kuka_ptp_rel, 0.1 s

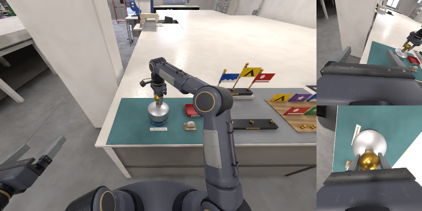R joints -24 53 8 50 -24 88 94, 569 0 195, 0 -1 -100, 88 47 0, 53. L joints 20 -70 -20 136 15 42 136, 211 358 334, 96 10 -28, 15 -97 17, 110. Torso joints 553. Base. Head 0 45. Camera 52 1 665, 71 0 -71, 0 -100 0

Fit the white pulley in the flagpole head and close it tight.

R: PTP_REL {A1 0.81, A2 0.01, A3 1.85, A4 0.16, A5 -1.20, A6 0.12, A7 -11.20}
R: GRIP(43.2)
